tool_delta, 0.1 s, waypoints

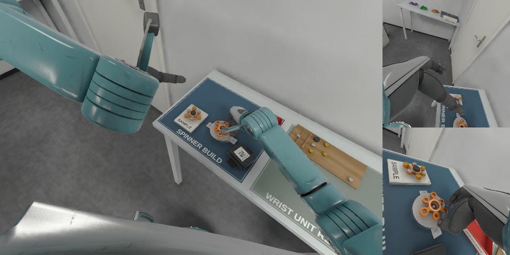R 149 595 392, -10 99 3, 2 -3 100, 6, tips 18 31 107, 19 59 108, 6 44 66. L -75 289 324, 48 59 65, 87 -29 -39, 96, tips 15 12 123, 21 -106 124, 4 -106 125. Base. Camera 626, 0 83 55, 100 0 0

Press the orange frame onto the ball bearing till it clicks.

R499500510500500500497t501501498i501496498m500500500 L500500500500501500500 B500500500
